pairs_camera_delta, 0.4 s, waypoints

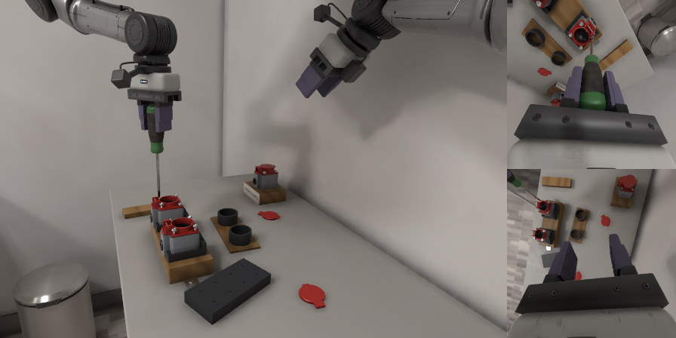R 120 -163 623, -51 55 66, 70 -19 69, 50. L -203 -93 657, -4 95 31, -90 -17 41, 29. Base. Camera 372, 4 -95 -30

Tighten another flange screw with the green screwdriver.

R: position x=+0 y=+1 z=+0 rotation rx=-0.1 ry=+0.1 rz=-0.3 | L: position x=+1 y=-11 z=-3 rotation rx=+2.4 ry=-43.7 rz=-13.6 grip=-29 | base forward=+0 left=+0 turn_left=+0.0
